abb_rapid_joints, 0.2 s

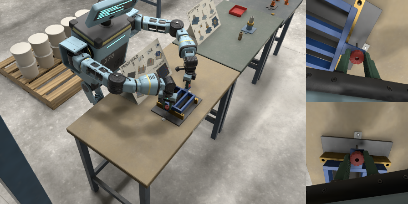R joints 102 8 -99 61 -88 80 126, 566 -42 945, 0 0 -100, -95 -30 0, 30. L joints 103 32 -100 75 -89 78 -125, 567 214 944, 1 -1 -100, -19 98 -1, 30. Torso joints 487. Base. Camera 1206 -1086 2278, -40 56 -73, 81 59 1
T_ROB_R: MoveAbsJ [101.6,7.7,-99.3,61.1,-88.2,80.0,126.1], vmax, fine, tool0;
T_ROB_R: g_MoveTo 30.4;
T_ROB_L: MoveAbsJ [102.7,31.7,-100.3,75.4,-88.9,78.1,-125.2], vmax, fine, tool0;
T_ROB_L: g_MoveTo 30.5;
Set_torso [486.9];
Set_base [0.0,0.0,0.0];

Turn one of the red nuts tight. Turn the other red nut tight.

T_ROB_R: MoveAbsJ [101.8,7.7,-99.3,61.1,-88.3,79.7,131.4], vmax, fine, tool0;
T_ROB_R: g_MoveTo 20.2;
T_ROB_L: MoveAbsJ [103.2,31.6,-100.8,75.4,-88.4,77.7,-131.0], vmax, fine, tool0;
T_ROB_L: g_MoveTo 19.8;
Set_base [-0.1,-0.1,0.0];
